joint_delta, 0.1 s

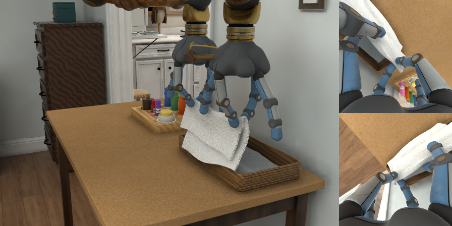R joints 58 68 -102 102 66 -83 38, 641 -288 158, 0 1 -100, 98 18 0, 3, tips 0 -4 178, 115 0 177, 0 18 178, -116 0 177. L joints 14 61 -88 85 61 -89 81, 642 -85 156, 0 0 -100, -98 -18 0, 3, tips 0 13 175, 116 0 177, 0 -10 173, -115 0 177. Torso joints 507. Base. Camera 162 -975 408, 40 88 -27, 91 -41 0

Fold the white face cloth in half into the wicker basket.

R487500509480503501491497t500514491i501500500m500481489r500500500 L493504507479499504489497t500493496i500500500m500509495r499500500 B500500500
